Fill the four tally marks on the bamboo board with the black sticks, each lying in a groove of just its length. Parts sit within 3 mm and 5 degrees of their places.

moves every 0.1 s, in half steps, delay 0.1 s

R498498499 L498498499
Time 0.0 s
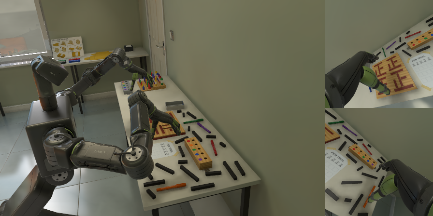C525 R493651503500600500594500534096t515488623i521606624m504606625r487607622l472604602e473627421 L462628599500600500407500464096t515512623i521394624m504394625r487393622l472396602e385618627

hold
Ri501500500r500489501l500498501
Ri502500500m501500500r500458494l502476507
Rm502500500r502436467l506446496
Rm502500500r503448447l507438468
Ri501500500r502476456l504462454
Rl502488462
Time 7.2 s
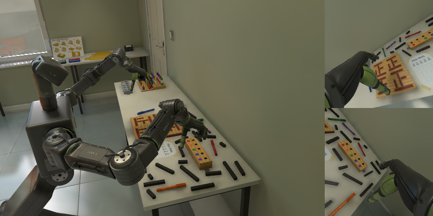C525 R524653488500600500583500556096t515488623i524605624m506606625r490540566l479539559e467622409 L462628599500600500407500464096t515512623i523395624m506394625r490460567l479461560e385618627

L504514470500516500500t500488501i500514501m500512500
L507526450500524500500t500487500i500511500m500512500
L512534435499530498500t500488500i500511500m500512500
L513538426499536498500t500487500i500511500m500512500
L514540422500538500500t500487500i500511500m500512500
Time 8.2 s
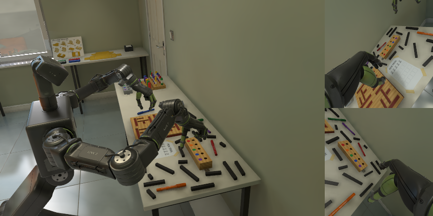C525 R524653488500600500583500556096t515488623i524605624m506606625r490540566l479539559e467622409 L470647565501600500402501520033t515477624i524431626m506429625r490460567l479461560e397627623

L514540422498538499500t500499500i500502500m500502500r500500499
L514542422499538498500t500492499i499504499m500504499r500499498l500500498
L514542422499538498500t500497499i500501499m500502499r500500499l500500499
L515542424499538498500t500499500i500499500m501501500l500500501
L515542424498538499500r500500501l500500501
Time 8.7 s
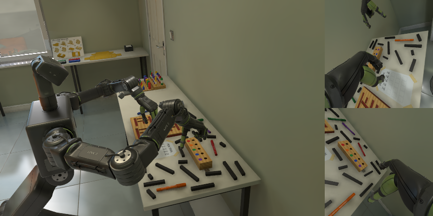C525 R524653488500600500583500556096t515488623i524605624m506606625r490540566l479539559e467622409 L475658544501600500416501554024t515472624i523434625m506433625r490460565l479461559e409634615

L514540422498538501500
L515540424499538498500
L514542422499538498500
L515542424499536498500e541518445
L515542424499538498500
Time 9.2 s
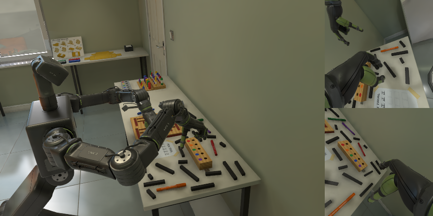C525 R524653488500600500583500556096t515488623i524605624m506606625r490540566l479539559e467622409 L479671522501600499440501580027t515474624i524433625m507433625r490460566l478461560e421641602

L515540424498538499500
L512540422498538501500
L513542426499536498500
L512544437499532498500
L507546450499526498500
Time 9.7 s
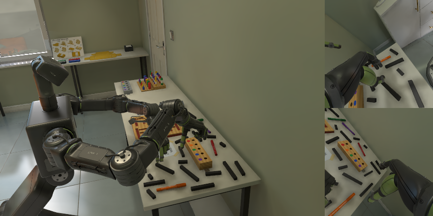C525 R524653488500600500583500556096t515488623i524605624m506606625r490540566l479539559e467622409 L484683501500600498472502596027t515474624i524433625m507433625r490460566l478461560e431647584

L502542470499516498500
L501534489499508498500
L500520500
hold
hold
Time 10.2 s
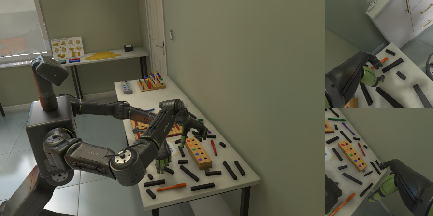C525 R524653488500600500583500556096t515488623i524605624m506606625r490540566l479539559e467622409 L486692496501600498483502598027t515474624i524433625m507433625r490460566l478461560e433652575

hold
hold
L496496501
L494494502
hold
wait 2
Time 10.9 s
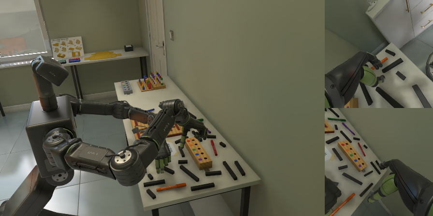C525 R524653488500600500583500556096t515488623i524605624m506606625r490540566l479539559e467622409 L485691496501600498483502598027t515474624i524433625m507433625r490460566l478461560e433652575

L491512490
L482526478
L478532471499500502500
L478530473
L485532483
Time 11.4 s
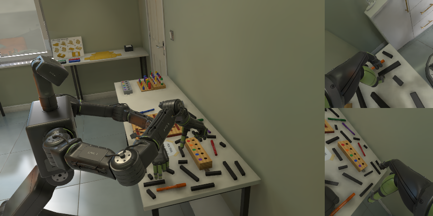C525 R524653488500600500583500556096t515488623i524605624m506606625r490540566l479539559e467622409 L482697491500600498482502598027t515474624i524433625m507433625r490460566l478461560e433655573

L495532495e497510495
L498526501
L499516502
R496498501 L498512501
L498510501
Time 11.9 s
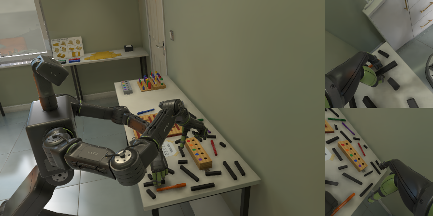C525 R524653488500600500583500556096t515488623i524605624m506606625r490540566l479539559e467622409 L481705489500600498482502598027t515474624i524433625m507433625r490460566l478461560e432658572

hold
hold
hold
L497496503
L497490503t500495500i500505500m500505500
L498490501
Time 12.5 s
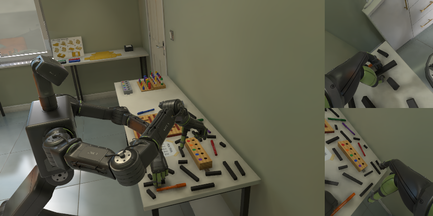C525 R524653488500600500583500556096t515488623i524605624m506606625r490540566l479539559e467622409 L481705489500600498482502598026t515474624i524433625m507433625r490460566l478461560e431659572

Lt500495500i500506500m500505500
Lt500496500i500506500m500505500
Lt500496500i500506500m500505500
Lt500496500i500506500m500505500
Lt500499500i500502500m499501500
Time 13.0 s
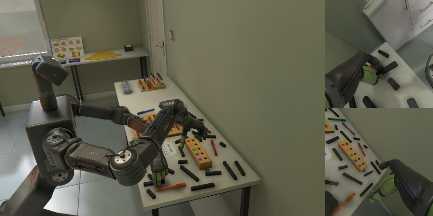C525 R524653488500600500583500556096t515488623i524605624m506606625r490540566l479539559e467622409 L481704489500600498482502598013t515468625i524441626m507440626r490460566l478461560e432659572

Lt501492497i499504498m499503498r500500499l500500499
Lt501486495i498506497m499505497r500500497l501500497
Lt502482493i498508496m500508496
Lt502483495r500500497
Li499509497r500500497l501499497
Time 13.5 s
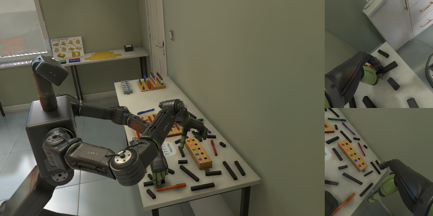C525 R524653488500600500583500556096t515488623i524605624m506606625r490540566l479539559e467622409 L481704489500600498482502598010t515466624i523441625m506441625r490460563l479461557e432659572

hold
Lr500500497
Lr500499497l500500498
Rt500505501i500493501m500494500
R496502501t500512501i500485501m500488500 L498490501r500499497l500500498
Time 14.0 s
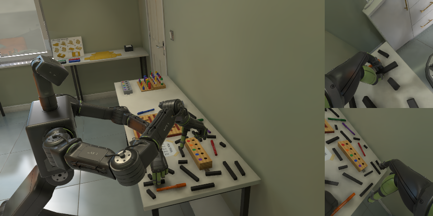C525 R524653488500600500583500556096t515488623i524605624m506606625r490540566l479539559e467622409 L481704489500600498482502598010t515466624i524442625m507441625r490460559l479460554e432659572

R496506501t500512501i500486501m500488500 L497480505
R498512501t500513500i500489500m500488500 L496466518500496500500
R499514502t500512500i500489500m500488500 L495458535499492498500t501484494r500499499l500499499
R497518503t500513500i500489500m500488500 L491452560498484499500
R496522501t500513500i500489500m500488500 L490450586498474499500
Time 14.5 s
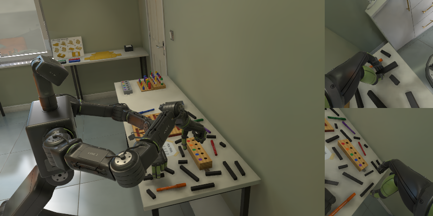C525 R524656488500600500582500557064t515507624i524584626m506587625r490540566l479539559e467623409 L481697494501600497478503598010t515466624i524442625m507441625r490459557l479459552e431656576

R496526501t500511500i500488500m500488500 L489452598498468499500r499499499l500499499
R498530501t500510500i500489500m500488500 L488456603498466499500e454478591
R498534501501500498500t500509500i500494500m500493500 L489466604498466499500
R498536501t500502500i500496500m500495500 L487476607498466499500
R496538501t500503500m500497500 L488486611497468497500
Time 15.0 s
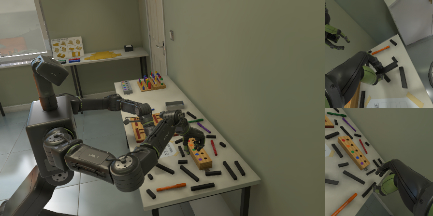C525 R524665488501600501583499557032t515523624i524569626m506571625r490540566l479539559e466627408 L478686522504600495450506586010t515466624i524442625m507441625r490458556l478458551e420651600

R496540501t500501500i500497500 L488494611497468497500
R496540501t500508499i500496499m500496499r500501498l500501499 L486498611499466498500
R498538501t500503499i500499499m500498499r500501500l500501500 L486500611499466498500
R498538501t500501500i500502500m501500500l500500501 L488500611499468496500e422488550
R498536501m500502501r500500501 L488500611499468496500
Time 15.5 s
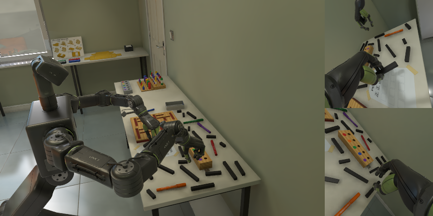C525 R524677488501600501582499557023t515528624i524566625m506566625r490541566l479540559e466631407 L475685552508600495426510566010t515466624i524442625m507441625r490458556l478458551e399651618

R498534501501500498500 L486498611499468496500
R498532499 L486498611499468496500
R498528499e501506502 L488498611501466498500
R498526499e500500500 L488498611501466498500
R498522501e501506502 L488500609501468496500
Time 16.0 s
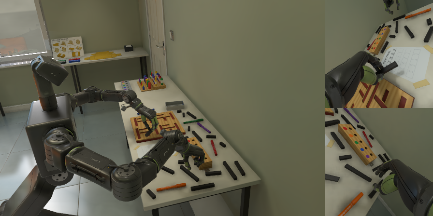C525 R524686488502600501582498557027t515526624i524568625m506568626r490540566l479539560e465635406 L472685582513599498409513540010t515466624i524442625m507441625r490458556l478458551e379647627

R498520501 L488500609501468496500
R498514501 L488498609501466496500
R498512499 L488500609501466496500
R498510499 L488504609501466496500
R499506498 L488508609501466496500
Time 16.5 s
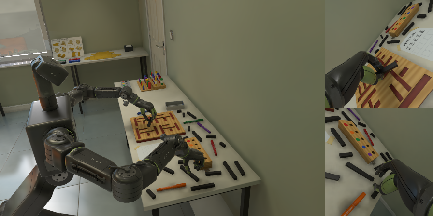C525 R523691488502600501582498557027t515526624i524568625m506568626r490540566l479539560e465637407 L469686613517598503402517510010t515466624i524442625m507441625r490458556l478458551e364643630

R500502500 L487512607503468497500
L489518604503468497500e488490501
L490518594503470497500e492496500
L492518577503474497500e496502499
L492522556501484498500
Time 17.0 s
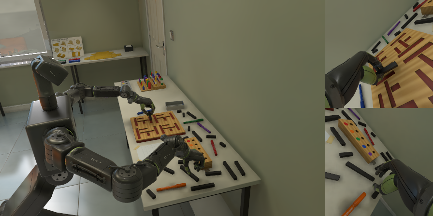C525 R523692488502600501582498557027t515526624i524568625m506568626r490540566l479539560e465637407 L466690641518598510404520481010t515466624i524442625m507441625r490458556l478458551e358642630

L495518536
L496510518
hold
Lt503484495i498509497r500499500
hold
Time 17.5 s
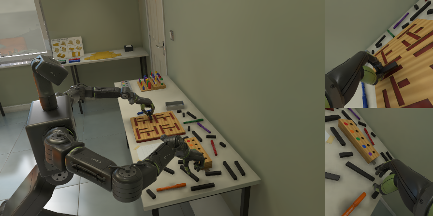C525 R523692488502600501582498557027t515526624i524568625m506568626r490540566l479539560e465637407 L465694648519598511405521477010t515466624i524442625m507441625r490458556l478458551e358642630

hold
L499498498
L501498496
R497496497
hold
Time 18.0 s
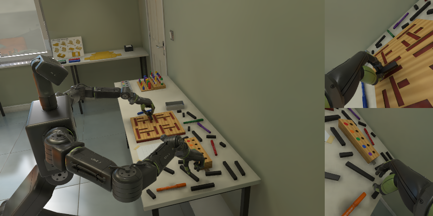C525 R523692488502600501582498557027t515526624i524568625m506568626r490540566l479539560e465637407 L466694648519598511405521477010t516466624i524442626m507441625r490457556l478458551e358643630

L499498498
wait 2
R494508516 L497508497501500498500
R488520534500502500500 L495516495503500495500
R485524543 L495518495
R486524541 L498514499
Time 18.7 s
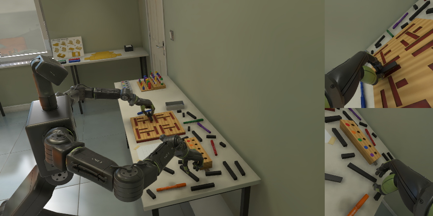C525 R522694492502600501583498556027t515526624i524568625m506568626r490540566l479539560e466638409 L465696647520597512405522477010t516466624i524442626m507441625r490457556l478458551e358643630

R486524539 L499508498
R487524537502502499500 L499504496499502498500
R492528523 L498500494498502499500t501484495
R498530507500500500500 L498500492496500499500
R498526499 L500502494492500500500
